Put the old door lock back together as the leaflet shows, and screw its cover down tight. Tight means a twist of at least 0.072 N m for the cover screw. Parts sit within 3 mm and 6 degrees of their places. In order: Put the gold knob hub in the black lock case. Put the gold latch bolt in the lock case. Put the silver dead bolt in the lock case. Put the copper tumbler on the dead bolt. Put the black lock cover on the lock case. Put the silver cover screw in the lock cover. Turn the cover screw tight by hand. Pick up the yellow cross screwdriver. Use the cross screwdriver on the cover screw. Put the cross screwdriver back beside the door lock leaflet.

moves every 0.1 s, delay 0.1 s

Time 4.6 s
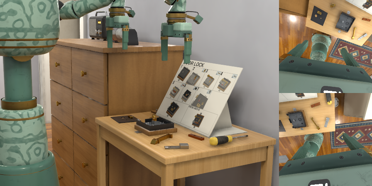C511 R533541585500600499557499418110e495470526 L479534658501600500556500417110e411496679

hold
L499500499
L497500498499500500500
R499499500 L495499496497501499500
R499499500 L492499494495502499500
L487500491495503499500
L482500487495506500500
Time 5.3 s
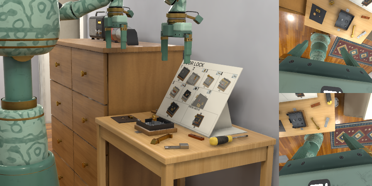C511 R533541585500600499557499418110e495470526 L477534657502600496555496417110e409497680

L479500485494507500500
L477499483493507500500
L478499484493506500500
L482500487494505501500e488508500
L487500491496504501500e492505499
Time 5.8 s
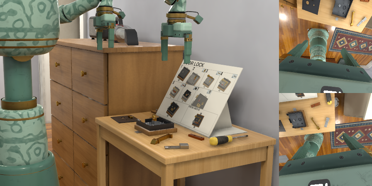C511 R533541585500600499557499418110e495470526 L465534648502599483544484412110e399503682

L492500494497503501500e495503500
L495500497
hold
hold
L500499500
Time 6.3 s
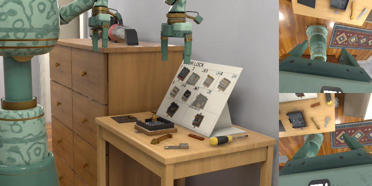C511 R533541585500600499557499418110e495470526 L462534646500598480541482411110e398504682

B501500504
B505499516
B509498532
B513497546
B517497557
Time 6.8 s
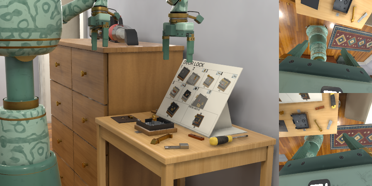C511 R537541599501600500564499423110e505470537 L461534653502598480549482415110e395504683

B520497565
B521497569
L499500500 B521497570
B520497566
B517497558
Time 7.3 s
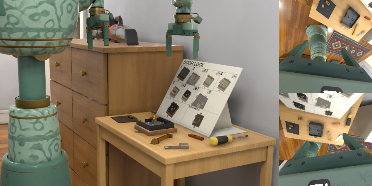C511 R544541641500600499581499441110e528470573 L457534675506598481569482430110e384504687

B514497548
B510498533
B505499517
hold
hold
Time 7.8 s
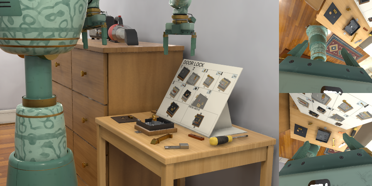C511 R543541659501600499587499450110e534470589 L453534683508598482576482438110e380504688

hold
hold
hold
hold
hold
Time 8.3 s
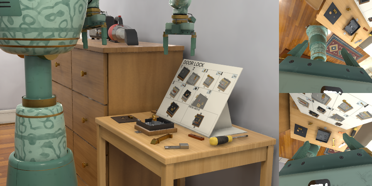C511 R543541659501600499587499450110e534470589 L453534683508598482576482437110e380504688

hold
hold
R500499500 L500499500
Re501503499 Le501503504
Re502505499 Le501505507
Re502505499 Le501505508
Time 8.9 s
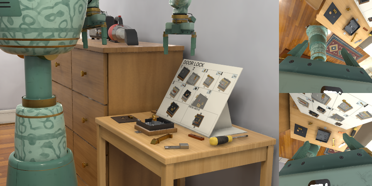C511 R543541659501600500587499450110e535471589 L453534683508598482576482437110e380505689

Re502505499 Le502504509
Re502507498 Le502505510
Re502508498 Le502505512
Re503508499 L500499500e503505513
Re503509499 Le504505514
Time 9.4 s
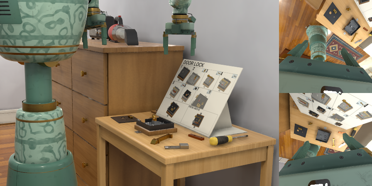C511 R543541659501600500587499450110e536474588 L453534683509598482576482437110e381507693

Re503510499 Le504505515
R500498500e503511499 Le504505516
Re503511499 L500499500e504504517
Re503511499 Le505504516
Re503512499 Le505504516
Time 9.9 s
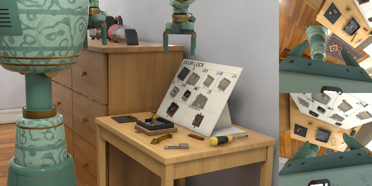C511 R543540659501600500587499450110e537479587 L453534683509598482576482437110e383510702

Re503512500 Le505503516
Re503512500 Le505503515
Re503512500 Le505502514
Re503512500 L500499500e505502514
Re503512501 Le505502513
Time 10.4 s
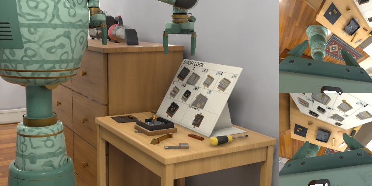C511 R543540659501600500587499450110e539486587 L453534683508598482576482437110e385512710

Re503512501 Le505502512
Re503512501 Le505502511
Re503512501 Le505502511
Re503512501 Le505502511
Re503512502 Le505502510
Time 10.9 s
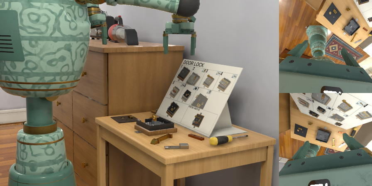C511 R543540659501600500587499450110e541492587 L453533683508598482576482437110e388513716

Re503512502 Le505502509
R499500499e503512502 Le505502509
Re503512502 Le505502509
Re503512503 Le505502508
R500500500e503511503 Le505502507
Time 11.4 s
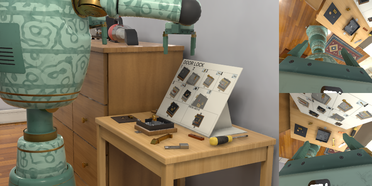C511 R543541659501600500587499450110e542500588 L453534683508598482576482437110e391514723

Re502509503 Le504502506
Re502507502 Le503502505
Re501506502 Le502501504
Re501505502 Le501501503
L500501500
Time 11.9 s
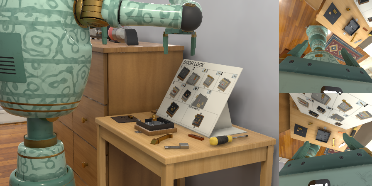C511 R543541659501600500587499450110e543504589 L453533683508598482576482437110e393514725

R500501500e501503501 Le501502501
hold
hold
hold
R499500499
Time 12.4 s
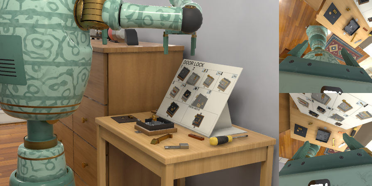C511 R543541659501600500587499450110e544505589 L453534683508598482576482437110e393514725

hold
hold
R496508503500497500483
R492518507500493500466
R486529512500489500500
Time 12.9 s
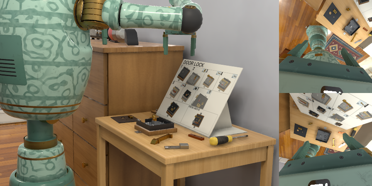C511 R542542659501600500587499452110e544505590 L453534683508598482576482437110e393515725

R482538515500486500478
R480543517500484500500
R479545518500484500483
R479545518500483500500
R479545518501483500500
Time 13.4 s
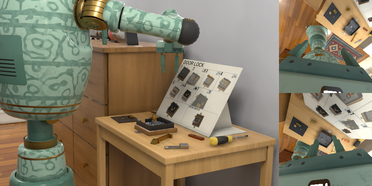C511 R533563667500600499597499476042e542517597 L453534683508598482576482437110e393515725

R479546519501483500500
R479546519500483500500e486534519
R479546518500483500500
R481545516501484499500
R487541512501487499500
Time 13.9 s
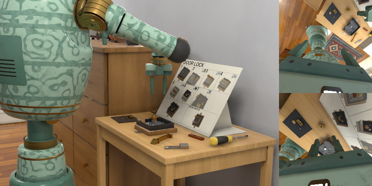C511 R521590678500600498599500511042e533537609 L453534683508598482576482437110e394515725

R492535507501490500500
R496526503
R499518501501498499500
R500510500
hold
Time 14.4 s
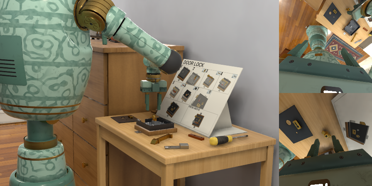C511 R517606681501600499597499523042e529544611 L453534683508598482576482437110e394515725

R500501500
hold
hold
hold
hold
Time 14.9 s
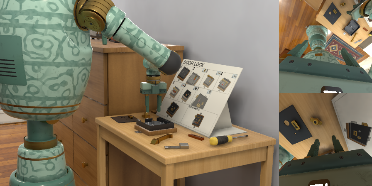C511 R518606681501600499597499523042e529544611 L453534683508598482576482437110e394515725

hold
hold
R496500506
R491500513
R487499521
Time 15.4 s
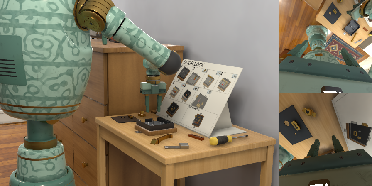C511 R517606682501600499597499523042e528544612 L453534683508598482576482437110e394515725

R486499525500501500500
R487501522
R489503517500500500492
R493509510
R497514505501500500488
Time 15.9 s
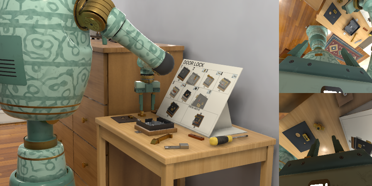C511 R510608694501600499597500523034e522546624 L453534683508598482576482437110e394515725

R499514501
R500510500
hold
hold
hold
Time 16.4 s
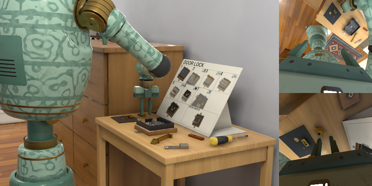C511 R510613694501600499597499523026e520548624 L453534683508598482576482437110e394515725

R499500499
R499500499500500500474
hold
hold
hold
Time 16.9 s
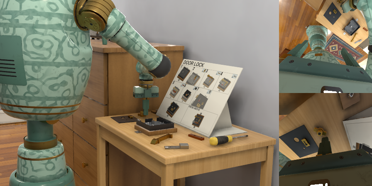C511 R509613694501600499597499523000e520548624 L453534683508598482576482437110e394515725

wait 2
R500492500500500500513
R500485501500500500526
R497483504
R494486507500500500513
R491492512
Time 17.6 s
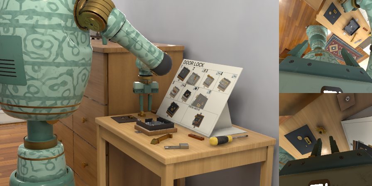C511 R509608695501600500597499523038e522546625 L453534683508598482576482437110e394515725

R489496515
R491499511500499500500
R495499506
hold
R499500500500500500503
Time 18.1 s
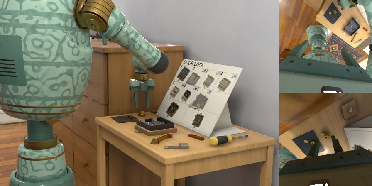C511 R505606701501600500597499523039e519546631 L453534683508598482576482437110e394515725

hold
hold
R500499500
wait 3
R501508500500501500491
R502516500500501500483
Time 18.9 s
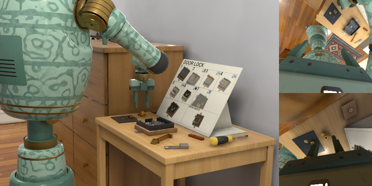C511 R505606701501600499597499523042e518546631 L453534683508598482576482437110e394515725

R501517500
R500512499
R500506499
hold
hold
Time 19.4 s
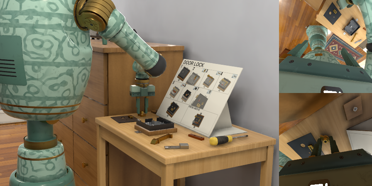C511 R505613701501600499597500523025e516548631 L453534683508598482576482437110e394515725

R500500500501500500475
hold
hold
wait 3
R500490499
R500480499
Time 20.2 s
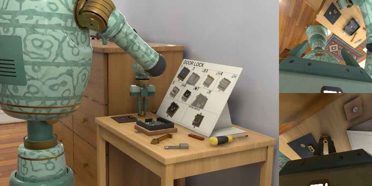C511 R505613701500600500597500523015e517548630 L453534683508598482576482437110e394515725

R500470498500498500500
R501464494499495500500
R503467486499491500500
R505476477499488500500
R508487465499485500500
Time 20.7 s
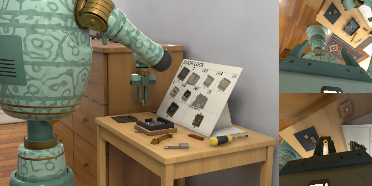C511 R506598698501600500595499530015e523542628 L453534683508598482576482437110e394515725

R511494455499483501500e517498458
R512498450500481501500
R512500449499481500500
R512501448499480500500
R513500448499480501500
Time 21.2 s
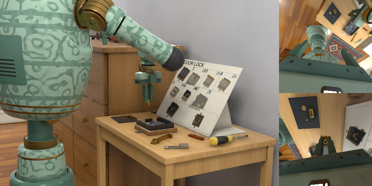C511 R512594675501600500581499558015e532540606 L453534683508598482576482437110e393515725

R513500448499480501500
R512500449499481500500
R511501451500482500500
R511502457500484500500
R508508468499488500500
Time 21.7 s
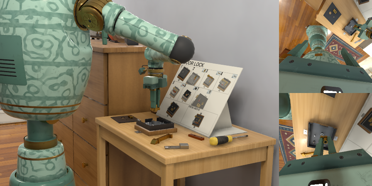C511 R519595648501600500555499583015e537528579 L453534683508598482576482437110e393515725

R505515479499492500500
R502516489
R500513496500499500500
R500508499
R500504499
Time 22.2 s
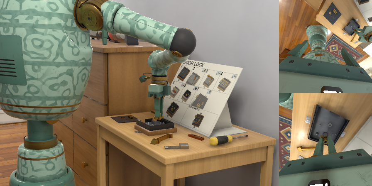C511 R522602637501600499544500590015e536524571 L453534683508598482576482437110e393515725

hold
hold
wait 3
R499501500500501500500
R499502501501503500500
R498503501501503500500
